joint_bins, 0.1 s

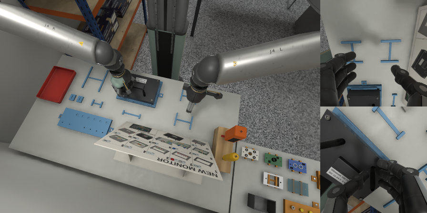R joints 82 19 -129 116 -54 -24 -136, 324 -98 86, 0 0 -100, 75 -66 0, 16, tips 0 -18 145, 23 16 146, 0 16 147, -23 16 146. L joints 85 47 -125 127 -60 -25 -22, 330 225 130, -1 0 -100, 99 -11 -1, 69, tips 0 44 145, 23 -43 147, 0 -43 147, -23 -43 147. Torso joints 924. Base. Camera 621 170 789, -33 -11 -94, -26 96 -2

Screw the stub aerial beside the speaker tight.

128 128 128 127 128 129 127 34 128 128 128 128 128 128 128 128 128 128 128 128 128 128 128 128 128 128 128 140 128 128 128 128 128 128 128 128 128 128 128 128 128 128 128 128
